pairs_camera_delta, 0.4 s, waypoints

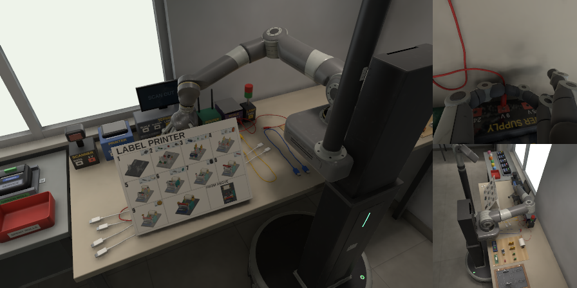R -156 1 1260, -17 81 56, -90 11 -43, 0, tips 0 -12 158, 30 95 176, 0 8 160, -30 94 176. Base. Camera 816, -2 -78 -63

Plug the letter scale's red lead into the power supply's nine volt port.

position x=-4 y=-1 z=+8 thumb thumb_x=+0 thumb_y=+5 thumb_z=-3 index index_x=+0 index_y=+0 index_z=+0 middle middle_x=+0 middle_y=-9 middle_z=-5 | base forward=+0 left=+0 turn_left=+0.0
